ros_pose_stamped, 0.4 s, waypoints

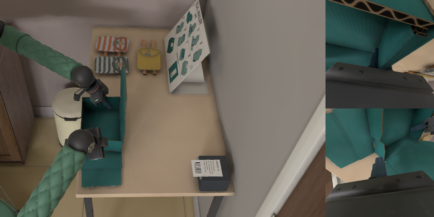R 681 8 896, 37 50 -78, -11 86 50, 0. L 712 292 807, 50 -3 -86, 3 100 -2, 9. Camera 679 -882 2097, 16 65 -74, 99 -14 8
right_pose: {position: {x: 0.6815, y: 0.0077, z: 0.8960}, orientation: {x: -0.003, y: 0.944, z: 0.266, w: 0.195}}
right_gripper: {position: 0.0000}
left_pose: {position: {x: 0.7125, y: 0.2920, z: 0.8072}, orientation: {x: 0.014, y: 0.965, z: -0.013, w: 0.261}}
left_gripper: {position: 0.0090}

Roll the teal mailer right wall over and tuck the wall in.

right_pose: {position: {x: 0.6824, y: -0.1242, z: 0.8766}, orientation: {x: -0.019, y: 0.903, z: 0.416, w: 0.104}}
right_gripper: {position: 0.0002}
left_pose: {position: {x: 0.7125, y: 0.2954, z: 0.8050}, orientation: {x: -0.009, y: 0.960, z: -0.100, w: 0.260}}
left_gripper: {position: 0.0046}
